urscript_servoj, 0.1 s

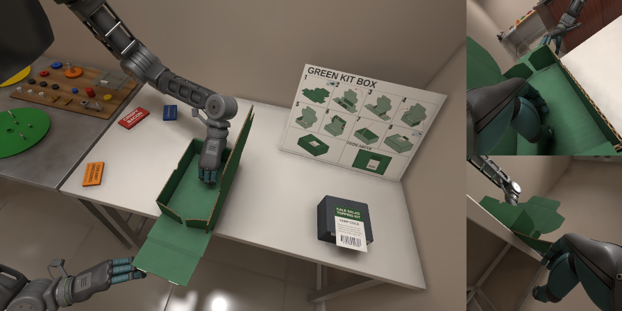R joints -30 14 4 88 140 -45 -134, 376 -239 761, 67 41 -62, 53 32 79, 42, tips 15 18 124, 21 76 125, 4 75 125, -12 76 122. L joints 18 14 -26 87 53 -81 -65, 478 71 817, 0 0 -100, -2 100 0, 24, tips 15 -27 124, 21 -67 125, 4 -66 125, -12 -67 122. Torso joints 418. Base. Camera 617 -318 1455, -10 60 -79, 97 24 7
servoj([-0.5176, 0.2425, 0.0738, 1.5358, 2.4390, -0.7906, -2.3348]) # right
rq_move(143) # right
set_thumb([0.015, 0.018, 0.124]) # right
set_index([0.021, 0.076, 0.125]) # right
set_middle([0.004, 0.075, 0.125]) # right
set_ring([-0.012, 0.076, 0.122]) # right
servoj([0.3130, 0.2391, -0.4538, 1.5156, 0.9233, -1.4095, -1.1292]) # left
rq_move(191) # left
set_thumb([0.015, -0.027, 0.124]) # left
set_index([0.021, -0.067, 0.125]) # left
set_middle([0.004, -0.066, 0.125]) # left
set_ring([-0.012, -0.067, 0.122]) # left
set_torso([0.418])
set_base([0.000, 0.000, 0.0000])

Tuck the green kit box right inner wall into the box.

servoj([-0.5023, 0.3312, 0.0459, 1.5660, 2.4116, -0.7925, -2.2468]) # right
rq_move(123) # right
set_thumb([0.015, 0.014, 0.124]) # right
set_index([0.021, 0.080, 0.125]) # right
set_middle([0.004, 0.081, 0.125]) # right
set_ring([-0.012, 0.080, 0.122]) # right
servoj([0.3040, 0.2413, -0.4578, 1.4971, 0.9101, -1.3915, -1.1437]) # left
rq_move(184) # left
set_thumb([0.014, -0.025, 0.125]) # left
set_index([0.020, -0.066, 0.125]) # left
set_middle([0.004, -0.067, 0.125]) # left
set_base([0.000, 0.000, 0.0002])
